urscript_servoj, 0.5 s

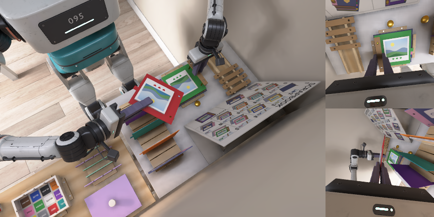R joints 71 37 -65 97 126 -54 37, 458 51 246, -10 93 -36, 4 -36 -93, 5. L joints 95 73 -98 114 90 -87 38, 399 348 79, 0 0 -100, -6 -100 0, 19. Torso joints 282. Base. Camera 664 -62 859, -25 22 -94, 57 82 4
servoj([1.2424, 0.6506, -1.1414, 1.6856, 2.1992, -0.9427, 0.6484]) # right
rq_move(245) # right
servoj([1.6576, 1.2702, -1.7023, 1.9930, 1.5758, -1.5128, 0.6649]) # left
rq_move(218) # left
set_torso([0.282])
set_base([0.000, 0.000, 0.0000])

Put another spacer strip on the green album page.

rq_move(255) # right
servoj([1.6225, 1.2640, -1.7175, 1.9884, 1.5448, -1.4807, 0.6686]) # left
rq_move(236) # left
set_base([0.000, 0.000, -0.0002])
